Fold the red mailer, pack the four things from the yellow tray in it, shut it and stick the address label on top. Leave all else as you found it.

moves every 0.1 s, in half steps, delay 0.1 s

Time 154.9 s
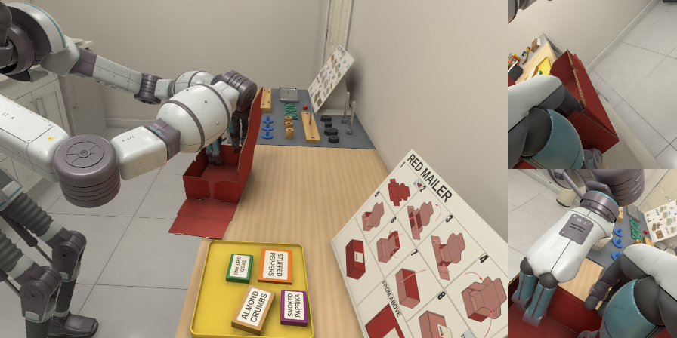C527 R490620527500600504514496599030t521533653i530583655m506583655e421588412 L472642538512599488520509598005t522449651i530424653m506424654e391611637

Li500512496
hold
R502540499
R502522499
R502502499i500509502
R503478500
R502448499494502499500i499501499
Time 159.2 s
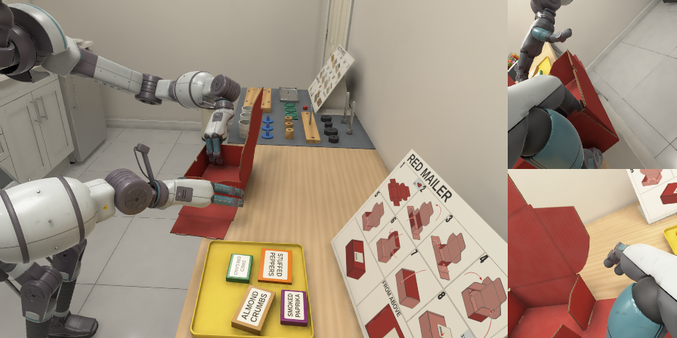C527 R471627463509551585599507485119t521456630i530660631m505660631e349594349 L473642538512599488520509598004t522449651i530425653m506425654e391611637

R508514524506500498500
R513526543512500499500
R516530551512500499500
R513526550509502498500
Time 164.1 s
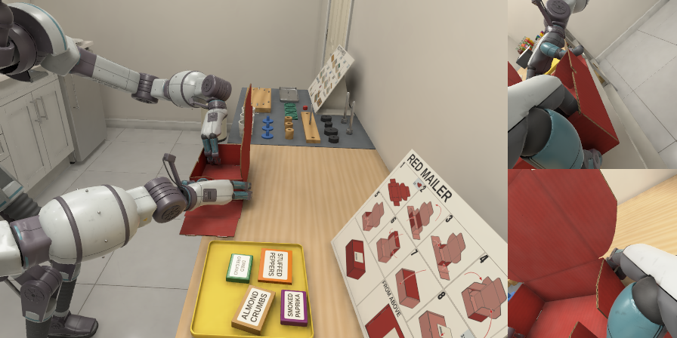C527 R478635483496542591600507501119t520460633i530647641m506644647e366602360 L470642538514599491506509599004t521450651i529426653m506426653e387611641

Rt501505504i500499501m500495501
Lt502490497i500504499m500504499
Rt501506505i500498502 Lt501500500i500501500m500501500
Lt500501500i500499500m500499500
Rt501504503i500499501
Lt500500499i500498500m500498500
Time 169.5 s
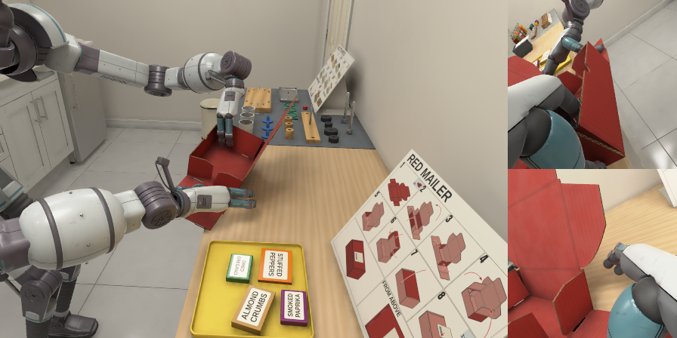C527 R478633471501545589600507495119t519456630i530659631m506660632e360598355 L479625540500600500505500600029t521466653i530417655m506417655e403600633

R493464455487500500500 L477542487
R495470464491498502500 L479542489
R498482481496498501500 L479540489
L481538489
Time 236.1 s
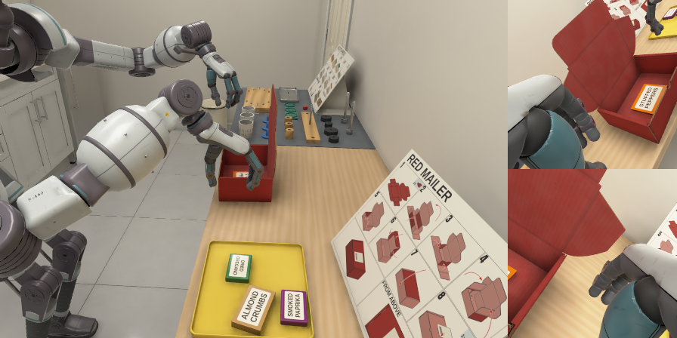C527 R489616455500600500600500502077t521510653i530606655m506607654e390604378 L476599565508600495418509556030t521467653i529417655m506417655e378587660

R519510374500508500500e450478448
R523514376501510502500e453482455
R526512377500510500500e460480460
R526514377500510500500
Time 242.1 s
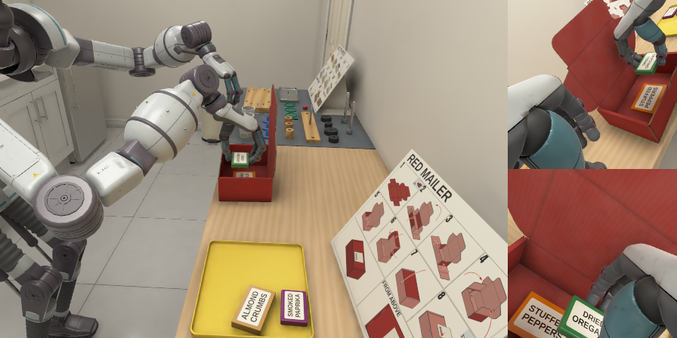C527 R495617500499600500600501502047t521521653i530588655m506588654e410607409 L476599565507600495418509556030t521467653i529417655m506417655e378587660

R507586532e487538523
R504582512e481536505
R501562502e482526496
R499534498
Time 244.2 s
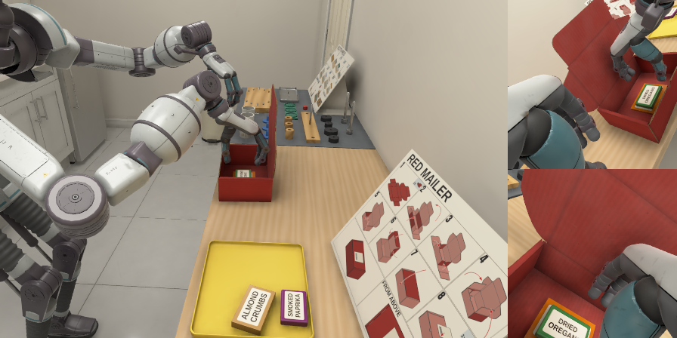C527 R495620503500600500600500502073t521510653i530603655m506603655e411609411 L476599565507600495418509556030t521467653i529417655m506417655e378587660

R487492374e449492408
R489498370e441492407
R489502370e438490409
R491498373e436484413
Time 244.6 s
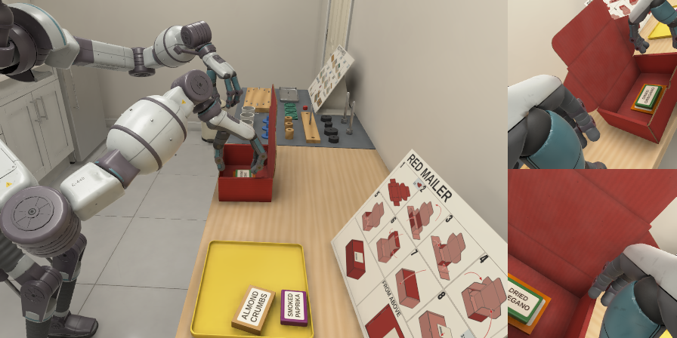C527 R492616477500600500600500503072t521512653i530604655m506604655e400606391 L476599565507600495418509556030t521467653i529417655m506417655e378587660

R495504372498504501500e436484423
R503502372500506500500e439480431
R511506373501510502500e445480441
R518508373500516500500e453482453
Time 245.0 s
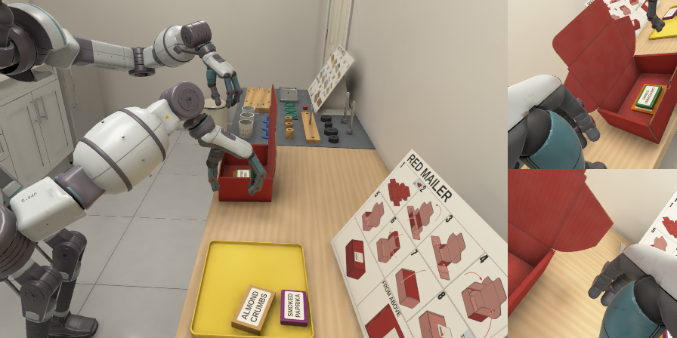C527 R491616450500600500600500501072t521512653i530604655m506604655e386603374 L476599565508600495418509556030t521467653i529417655m506417655e378587660

R524506373500518500500e460482460
R524508373498518501500e465482464
R524506373497518500500e467480467
R522510375499518498500
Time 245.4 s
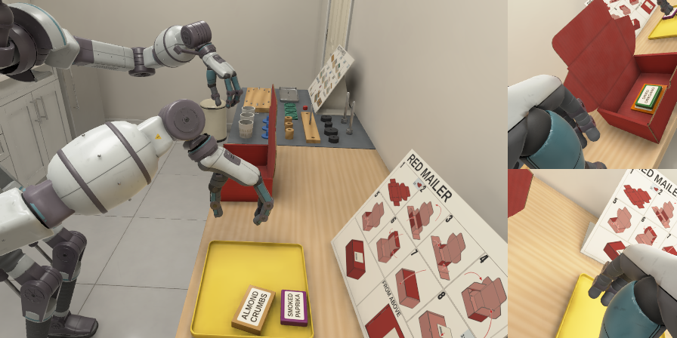C527 R496618422500600501599500488072t521512653i530604655m506604655e377598365 L476599565508600495418509556030t521467653i529417655m506417655e378587660

R524506373499516498500
R524508373500516500500
R522508375500518500500
R521508383499518498500e487484487
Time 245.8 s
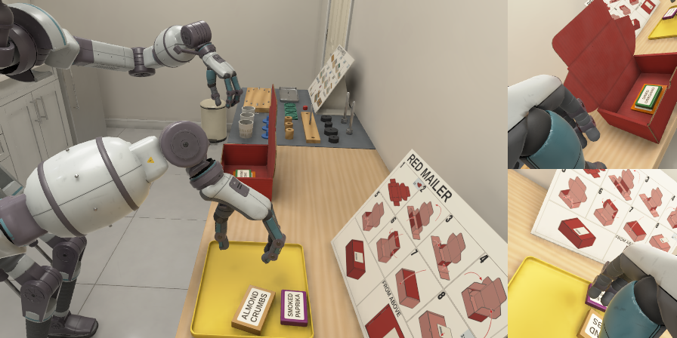C527 R501620394499600501597501476072t521512653i530604655m506604655e372595360 L476599565508600495418509556030t521467653i529417655m506417655e378587660

R514504426
R505500476
R500500503497500500500
hold
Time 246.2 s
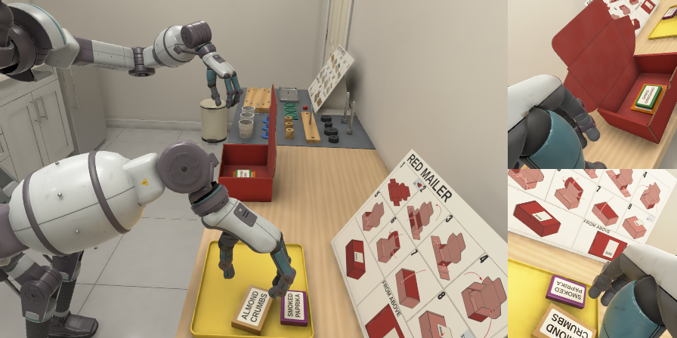C527 R504621377500600501595501468072t521512653i530604655m506604655e370593358 L476599565508600495418509556030t521467653i529417655m506417655e378587660

R501506502
R500542500499500498500
R499574498
R499576498500500497500
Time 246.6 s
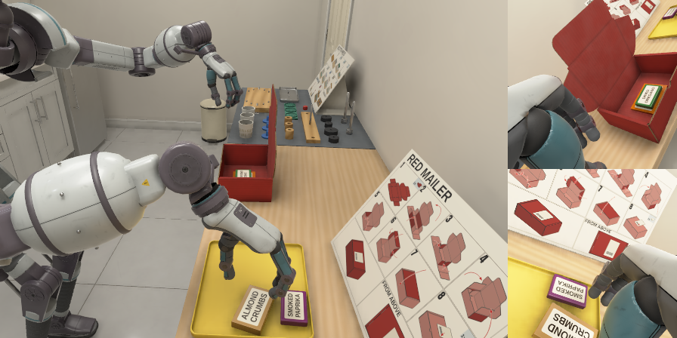C527 R504624378500600500595500468072t521512653i530604655m506604655e370594358 L476599565508600495418509556030t521467653i529417655m506417655e378587660

R500556500
R498544501
R498536501
R500524500
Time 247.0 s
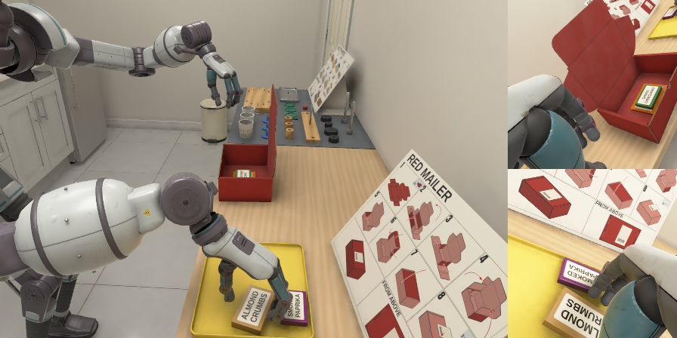C527 R504637378501600500595499468072t521512653i530604655m506604655e367599359 L476599565508600495418509556030t521467653i529417655m506417655e378587660

hold
hold
hold
Rt500504500i500497500m500496500
Rt500505500i500495500m500495500
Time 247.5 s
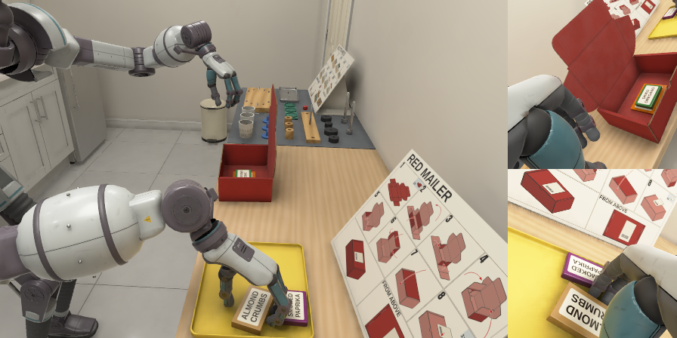C527 R504640378501600500595499468072t521511653i530604655m506604655e367600359 L476599565508600495418509556030t521467653i529417655m506417655e378587660

Rm500495500
Rt500505500i500495500m500495500
Rt500505500i500495500m500495500
Ri500495500m500494500
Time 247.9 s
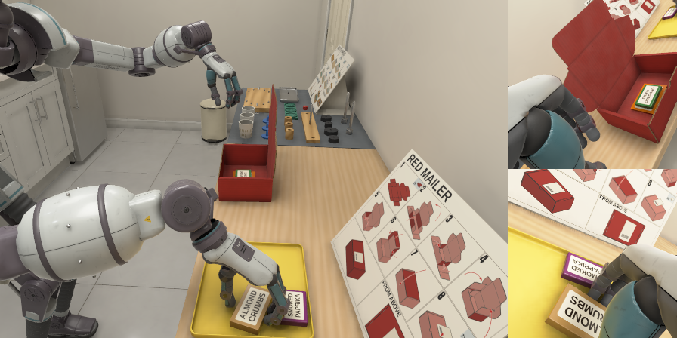C527 R504640378501600500595499468063t521515653i530598655m506598655e367600359 L476599565508600495418509556030t521467653i529417655m506417655e378587660

Rt500505500i500495500m500494500
Ri500494500m500494500
Rt501500500i500494500m500499500
Rt500504500i500498500m500499500
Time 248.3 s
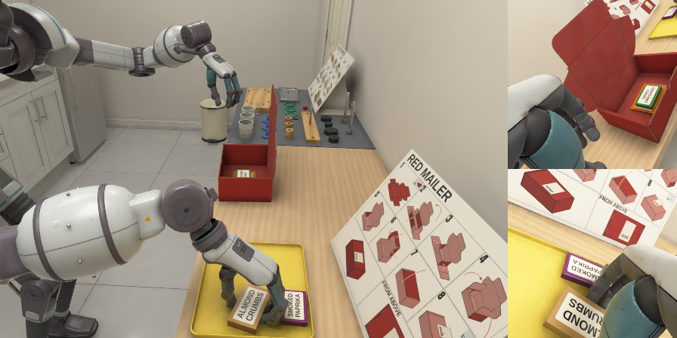C527 R504640378501600500595499468055t521517653i530592655m506592655e367600359 L476599565508600495418509556030t521467653i529417655m506417655e378587660

Rt501511499i500495499m500497499
Rt501517498i499492498m500495498
Rt501518498i499490498m500494498
Rt501519498i500489498m500493498
Ri500489498
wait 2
R499476506
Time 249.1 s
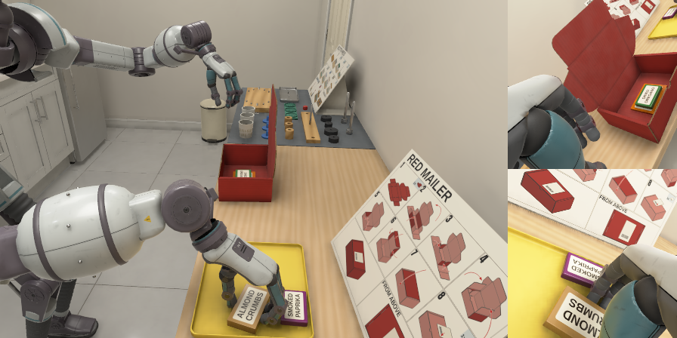C527 R504640378501600500595499468053t521518653i530591655m506591654e367600359 L476599565508600495418509556030t521467653i529417655m506417655e378587660

R497448520499496498500e507480492
R495428552500490500500e514476495
R487430585501486502500
R485440605498484501500
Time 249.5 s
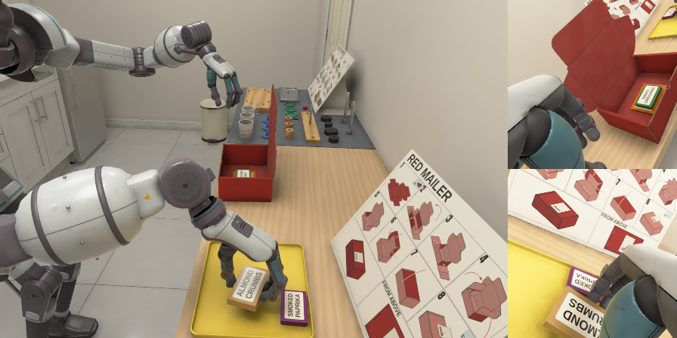C527 R503629385501600500596499473052t521519653i530591655m506591654e368597358 L476599565507600495418509556030t521467653i529417655m506417655e378587660

R482456615498484501500
R481472620501484502500
R479482624502484503500e531510524
R476486627502484503500e535510529
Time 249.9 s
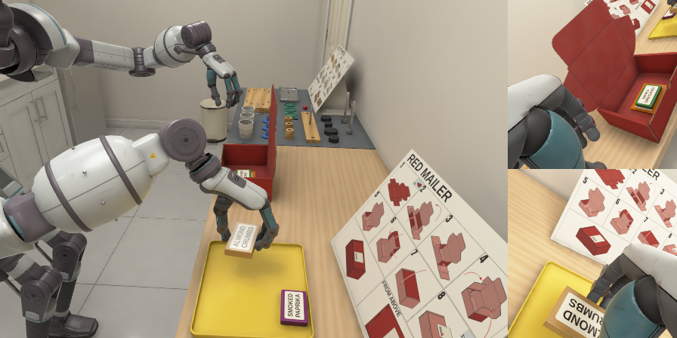C527 R499620410501600500599499484052t521519653i530591655m506591654e373598362 L476599565507600495418509556030t521467653i529417655m506417655e378587660

R476486627501486502500e537514532
R476488627501486502500e541516537
R478488625501484502500e546516543
R482486625501486502500e549514551
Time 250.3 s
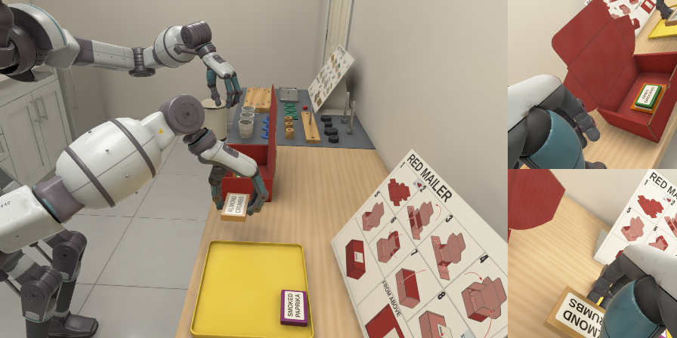C527 R494617438501600500600499495052t521519653i530591655m506591654e381601368 L476599565507600495418509556030t521467653i529417655m506417655e378587660

R486492627501490502500e555516559
R496494626500492500500
R506498626
R512498627
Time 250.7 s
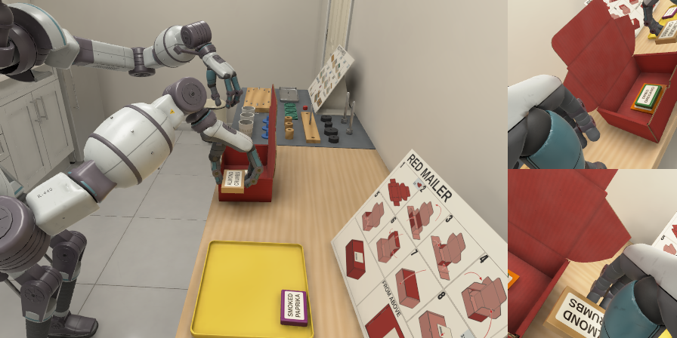C527 R492616465500600500600500503052t521519653i530591655m506591654e393604381 L476599565507600495418509556030t521467653i529417655m506417655e378587660

R513500626e564506590
R512500627e559502591
R513504621e552504591
R513530599e533514576
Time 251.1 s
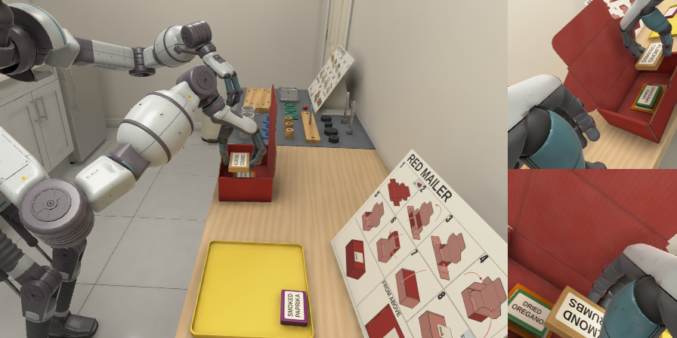C527 R494616493500600500600500503052t521519653i530591655m506591654e406606401 L476599565507600495418509556030t521467653i529417655m506417655e378587660

R514556570e513524553
R509576541e495534529
R506580521e485534514
R502560506
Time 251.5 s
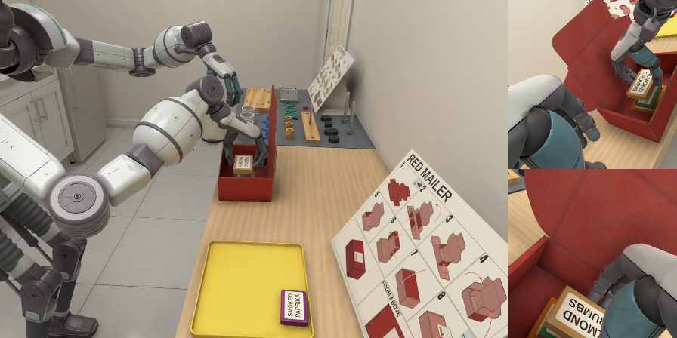C527 R497628507499600500600501503052t521519653i530591655m506591654e411611414 L476599565507600495418509556030t521467653i529417655m506417655e378587660

R500532500
R499514498
Rt500518497
hold
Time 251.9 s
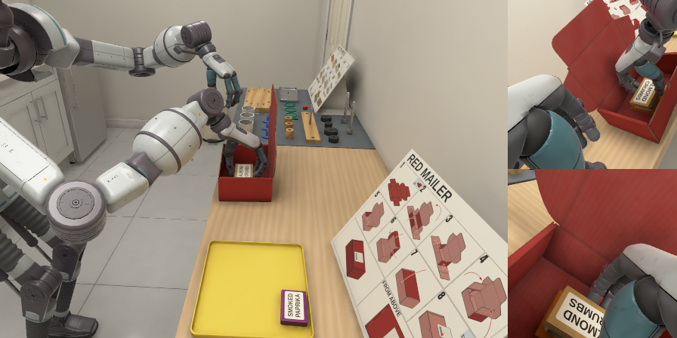C527 R497635507500600500600500503052t521519653i530591655m506591654e408614414 L476599565508600495418509556030t521467653i529417655m506417655e378587660

R502502499
Rt500514498i500492498m500495499
Rt500505500i500497500m500498500
R500500500t501500500i500501500m500501500
R500498500t500499500
Ri500501500m500501500 L500500500
R500498500t500499500i500501500m500501500
R499490498t500498500i500503500m500503500
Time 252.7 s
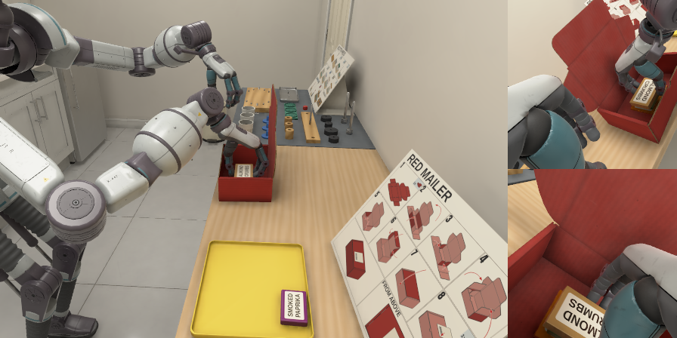C527 R497635507500600500600500503057t521516653i530593655m506593655e408614414 L476599565508600495418509556030t521467653i529417655m506417655e378587660

R498456494t500494500i500509500m500509500
R496424485t500492500i500511500m500511500
R488416459t500491500i500512500m500512500e508462468
R484430427t500491500i500511500m500511500e492466440
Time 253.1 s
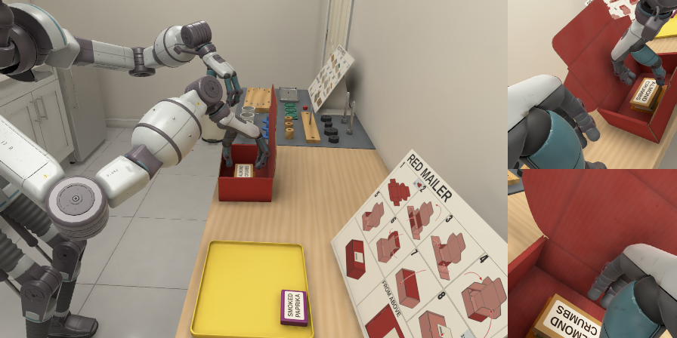C527 R496624505500600500600500503072t521510653i530603655m506602655e410611413 L476599565508600495418509556030t521467653i529417655m506417655e378587660

R484458394t500490500i500510500m500511500e469480420
R487486374t500492500i500509500m500509500e451490409
R489500367t500496500i500505500e440492405
R490502369e437488407
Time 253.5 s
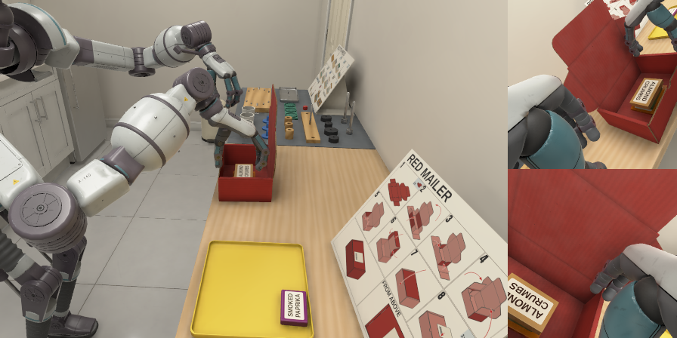C527 R493616481501600500600499503096t521499653i530615655m505615655e404606397 L476599565508600495418509556030t521467653i529417655m506417655e378587660

R491500373500504503500e438486416
R496502377500510503500e442486428
R510502389500522500500e458488452
R525504401500536500500e479492476
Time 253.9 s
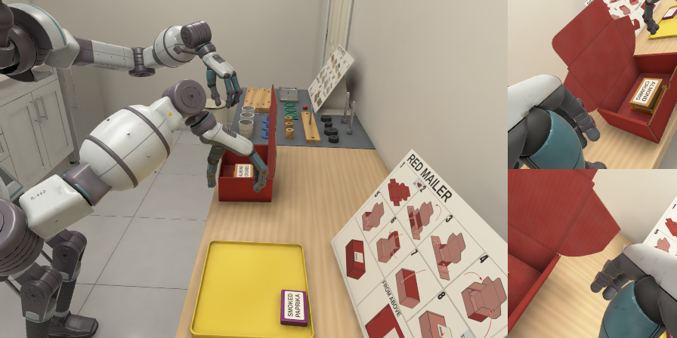C527 R492616454500600500600500497097t521499653i530616655m505616655e391604379 L476599565508600495418509556030t521467653i529417655m506417655e378587660

R536504412500548500500e499494496
R539506420498554501500e512496509
R543504422497556500500e519496515
R543506422497556500500e525496519
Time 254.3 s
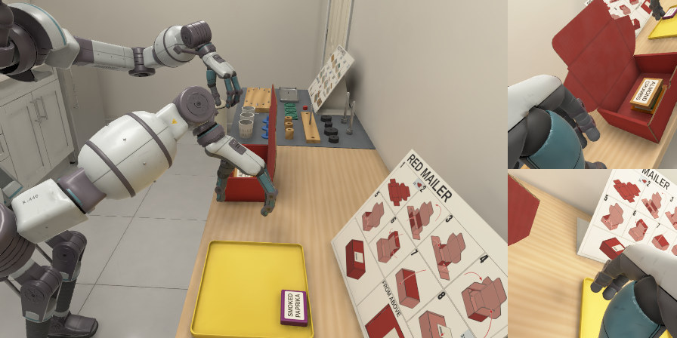C527 R499617434499600501593501462097t521499653i530616655m505616655e388602376 L476599565508600495418509556030t521467653i529417655m506417655e378587660

R542506420497556500500e527494522
R542504420496556498500e529492525
R543502422496556498500e535490529
R543506422497556500500e537488532
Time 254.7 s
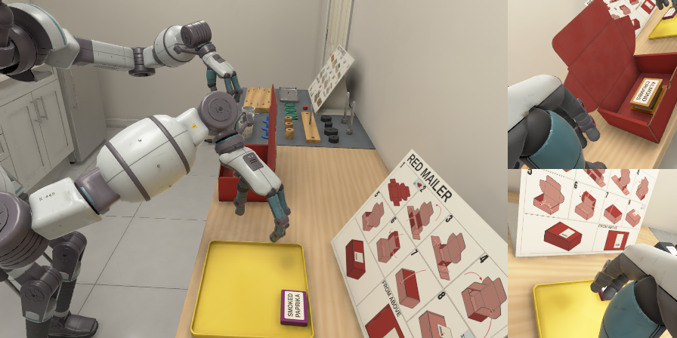C527 R508618417500600501569501428097t521499653i530616655m505616655e394601380 L476599565508600495418509556030t521467653i529417655m506417655e378587660

R544504419497556500500e540484535
R544504419496556498500e543480540
R542504420496556498500e547476542
R542504420496558498500e551468547
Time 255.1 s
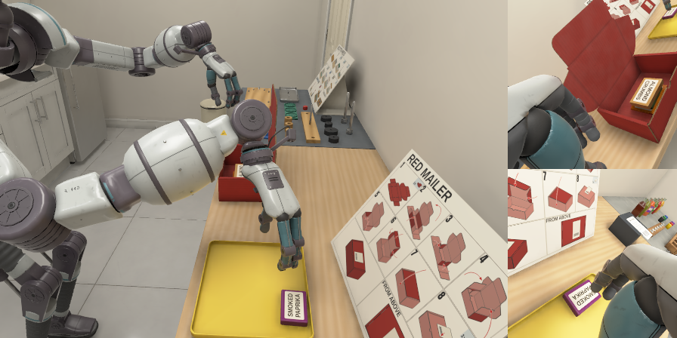C527 R517620399500600502533502406097t521499653i530616655m505616655e402598387 L476599565508600495418509556030t521467653i529417655m506417655e378587660

R545504420496556498500e559458553
R542502427496552498500
R524500456497532500500
R507498487497512500500
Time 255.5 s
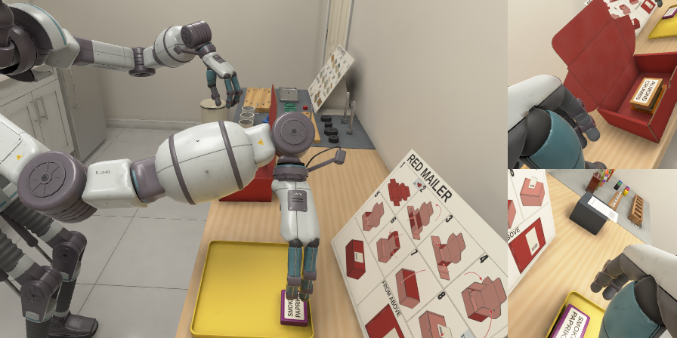C527 R526621382500600502495502400097t521499653i530616655m505616655e413589398 L476599565507600495418509556030t521467653i529417655m506417655e378587660

R500498500
R500500503496500498500
hold
R501508502i500501500
